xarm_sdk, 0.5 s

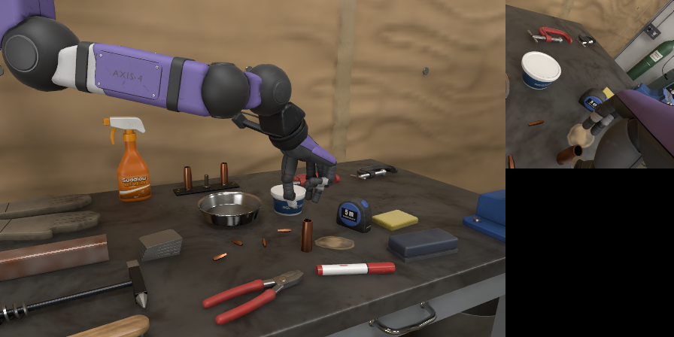R 509 -116 1006, 0 0 -100, 96 29 0, 39, tips 15 21 122, 23 74 123, 6 74 123, -9 31 78, -19 32 71. Base. Camera 172 -643 1240, 39 88 -27, 92 -40 0
arm.set_servo_cartesian([509.3, -116.0, 1006.4, -179.8, -0.1, 106.7])
arm.set_gripper_position(352)
arm.move_thumb(15.2, 20.6, 122.0)
arm.move_index(23.4, 74.0, 123.0)
arm.move_middle(6.5, 74.3, 122.8)
arm.move_ring(-9.1, 31.2, 78.4)
arm.move_little(-18.5, 32.1, 70.6)
base.move(0.0, 0.0, 0.0)

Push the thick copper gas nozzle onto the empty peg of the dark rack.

arm.set_servo_cartesian([516.0, -125.0, 963.3, -179.9, -0.1, 106.8])
arm.set_gripper_position(277)
arm.move_thumb(15.3, 24.4, 121.6)
arm.move_index(23.9, 70.2, 122.9)
arm.move_middle(6.5, 71.1, 122.8)
arm.move_ring(-8.0, 31.3, 78.0)
arm.move_little(-18.3, 31.9, 71.1)
base.move(-0.2, 0.0, 0.0)
